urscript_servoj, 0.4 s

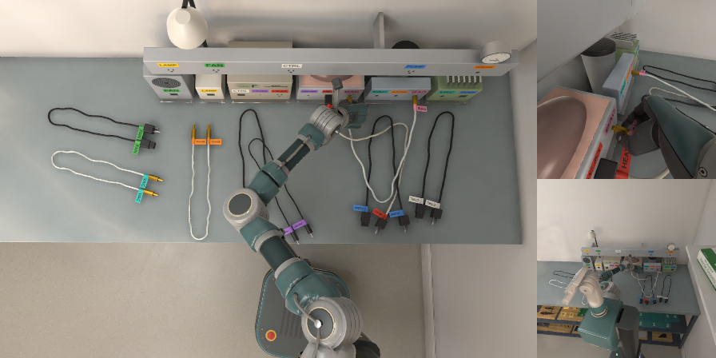R joints 54 32 112 85 -73 -44 68, 45 -762 891, 12 -51 -85, -99 -11 -8, 2, tips 19 35 124, 16 59 125, 7 45 62, -10 43 56, -22 42 51. Torso joints 759. Base. Camera 224 -318 2125, 2 -13 -99, -98 -18 0
servoj([0.9503, 0.5527, 1.9563, 1.4789, -1.2814, -0.7659, 1.1918])
rq_move(250)
set_thumb([0.019, 0.035, 0.124])
set_index([0.016, 0.059, 0.125])
set_middle([0.007, 0.045, 0.062])
set_ring([-0.010, 0.043, 0.056])
set_little([-0.022, 0.042, 0.051])
set_torso([0.759])
set_base([0.000, 0.000, 0.0000])

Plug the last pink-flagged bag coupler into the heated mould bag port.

servoj([0.9474, 0.5593, 1.9572, 1.4710, -1.2803, -0.7645, 1.1934])
rq_move(255)
set_thumb([0.023, 0.063, 0.111])
set_index([0.022, 0.030, 0.111])
set_little([-0.021, 0.041, 0.051])
set_base([0.000, 0.000, -0.0003])
